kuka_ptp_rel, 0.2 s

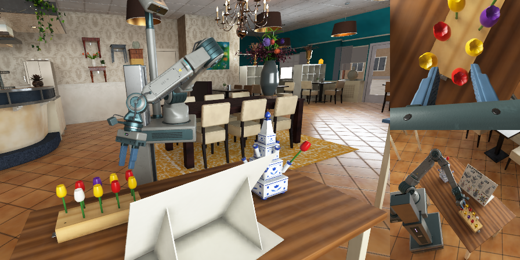R joints 53 60 -67 120 -90 -42 -50, -81 -486 186, -20 -29 -94, -84 55 1, 42. Torso joints 587. Base. Camera 184 -1215 487, -2 97 -24, 100 1 -4

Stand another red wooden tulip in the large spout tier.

PTP_REL {A1 0.69, A2 0.27, A3 0.39, A4 -0.05, A5 0.68, A6 0.01, A7 -0.88}
